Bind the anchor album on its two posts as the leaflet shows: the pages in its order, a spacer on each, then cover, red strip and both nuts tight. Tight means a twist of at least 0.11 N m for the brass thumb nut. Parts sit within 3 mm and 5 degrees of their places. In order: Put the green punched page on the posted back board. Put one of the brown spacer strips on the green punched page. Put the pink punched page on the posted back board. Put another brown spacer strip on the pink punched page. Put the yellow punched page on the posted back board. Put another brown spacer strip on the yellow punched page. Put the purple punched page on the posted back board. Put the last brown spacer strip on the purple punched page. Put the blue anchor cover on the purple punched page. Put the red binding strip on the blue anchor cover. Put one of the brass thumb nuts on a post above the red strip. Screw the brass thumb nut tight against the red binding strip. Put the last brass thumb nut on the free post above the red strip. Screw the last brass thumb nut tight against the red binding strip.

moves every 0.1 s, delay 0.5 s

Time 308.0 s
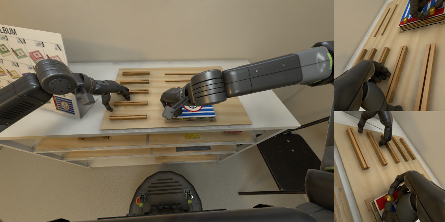C555 R508593312500600500444500583005t517533606i520560609m506545562r490542556l478542551e600526295 L451596325501600501431501427069t515495624i521411625m505411625r487411622l473408608e375564259 E497547

R501500499499514500500t500499500i500501500r500499500
R501500500499485500500r500499500
R501500501499460500500t500498500i501502500
R501500501499446500500t500497500i500502500e553506485
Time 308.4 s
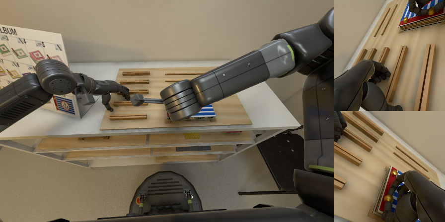C555 R508593311500600501514499599005t517533606i520560609m506545562r490542556l478542551e581523302 L451596325501600501431501427069t515495624i521411625m505411625r487411622l473408608e375564259 E497547

R500500501500442500500t499495501i499505500m500500501
R500499500500444500500t499492501i498507499m500499505r500499504l500499501
R500499500500449500500t499496500m500499506l500498505e541503479
R499499500500453501500t500499499m500500506r500499507l500499504
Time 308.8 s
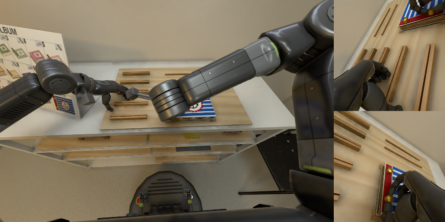C555 R508593311500600501520499598007t517531607i519561609m506545562r490542556l478542551e575522304 L451596325501600501431501427069t516495624i521411625m505411625r487411622l473408608e375564259 E497547

R499498500500457501500i499501500m500500506l501499506
R499499500499461501500m500500505r500500504
R499498501499463501500m500499504l501499504
R498499501500464502500r500500502l500500502e506527504
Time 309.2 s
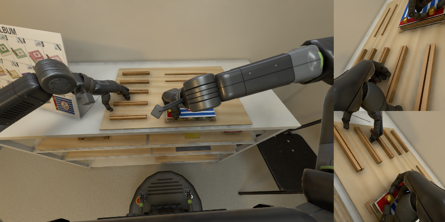C555 R508594312501600500445501584016t517525608i518567608m506545565r490541558l478541551e595526297 L451596325501600501431501427069t515495624i521411625m505411625r487411622l473408608e375564259 E497547

R499499500500462502500e502543509
R500500500500461501500m500500501r500500502l500500501e494550513
R500499500500454500500e482543517
R499500499500446500500
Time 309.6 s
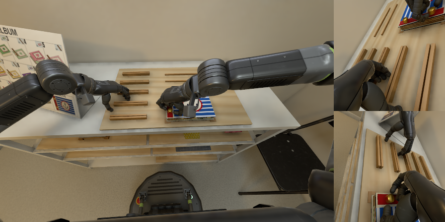C555 R508594313501600500408501539017t517525607i517569608m506544572r490541564l479540558e604527292 L451596325501600501431501427069t515495624i521411625m505411625r487411622l473408608e375564259 E497547

R499499498500442500500
R499499498500442500500e453508522
R499500498501441499500e450499520
R500500498501444499500e451493516
